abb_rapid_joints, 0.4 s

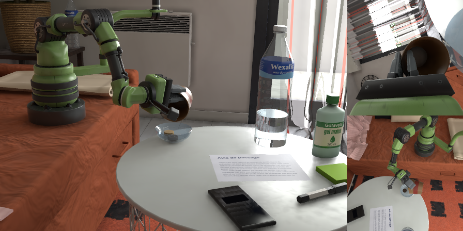R joints -7 75 79 59 100 92, 348 220 578, -7 99 -11, -12 -12 -99, 13. Camera 1236 -447 870, -77 56 -31, 59 81 1
MoveAbsJ [-6.8,75.4,79.5,58.9,99.9,91.9], vmax, fine, tool0;
g_MoveTo 12.9;

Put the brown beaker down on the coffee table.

MoveAbsJ [-8.8,65.7,80.2,56.9,81.5,100.4], vmax, fine, tool0;
g_MoveTo 0.3;
